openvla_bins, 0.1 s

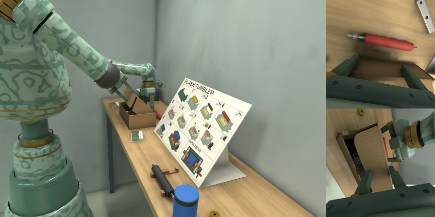R -175 -70 1061, 60 61 51, 70 -72 4, 45. L -84 -2 1175, 0 98 20, 39 18 -90, 110. Base. Camera 442, 5 -94 -33

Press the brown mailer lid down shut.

128 130 129 128 128 128 104 128 128 128 128 128 128 255 128 128 128
